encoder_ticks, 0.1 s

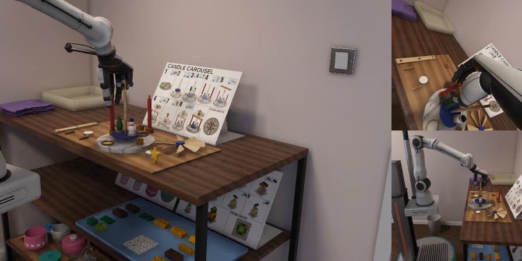R joints 14 -4 120 29 42 -75, 576 -24 160, 5 1 -100, 92 38 5, 30, tips 21 41 176, 34 92 178, 9 92 178, -14 57 93, -31 57 82. Torso joints 473. Base. Camera -521 -1034 456, 83 49 -27, 51 -86 3
2209,2000,3418,2376,2529,1197,30,21,41,176,34,92,178,9,92,178,-14,57,93,-31,57,82,473,0,0,2048

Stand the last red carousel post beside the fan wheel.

2209,1996,3414,2367,2535,1203,30,21,41,176,34,92,178,9,92,178,-14,57,93,-30,56,83,473,0,0,2048
